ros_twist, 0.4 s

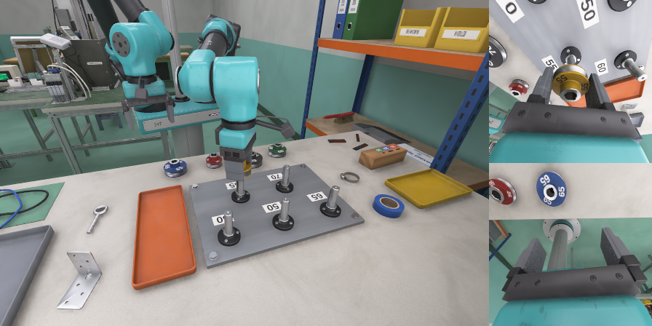R 540 -225 147, 0 0 -100, 0 -100 0, 94. L 799 -86 97, 1 0 -100, 71 -71 1, 55. Camera 1194 -289 380, -75 41 -52, 48 88 0

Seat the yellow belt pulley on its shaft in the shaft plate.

right_twist: {linear: {x: 0.000, y: 0.000, z: 0.000}, angular: {x: 0.00, y: 0.00, z: 0.00}}
right_gripper: {position: 0.094}
left_twist: {linear: {x: 0.006, y: 0.003, z: -0.010}, angular: {x: 0.00, y: 0.00, z: 0.00}}
left_gripper: {position: 0.045}
